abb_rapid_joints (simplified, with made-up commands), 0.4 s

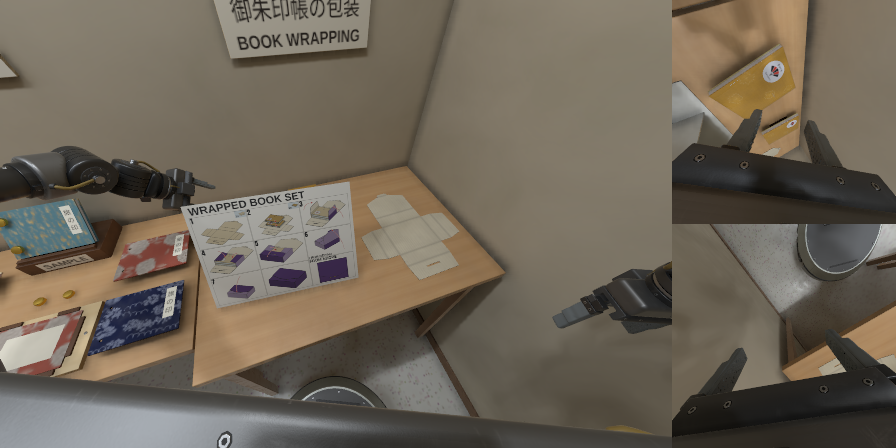R joints -9 118 3 143 -63 11 149, 291 -449 1047, 0 0 -100, 0 100 0, 110. L joints 103 65 -124 89 -27 10 26, 629 449 980, 55 -36 -75, 82 4 57, 60. Torso joints 771. Camera 128 5 1464, 65 5 -75, 7 -100 0
T_ROB_R: MoveAbsJ [-9.0,118.2,2.7,143.4,-63.2,10.7,148.9], v10, fine, tool0;
T_ROB_R: g_MoveTo 110.0;
T_ROB_L: MoveAbsJ [102.6,64.7,-123.8,89.3,-26.5,10.4,25.7], v10, fine, tool0;
T_ROB_L: g_MoveTo 60.0;
Set_torso [770.9];

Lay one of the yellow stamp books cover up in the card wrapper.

T_ROB_L: MoveAbsJ [97.2,67.9,-125.0,84.6,-15.1,21.1,5.9], v80, fine, tool0;
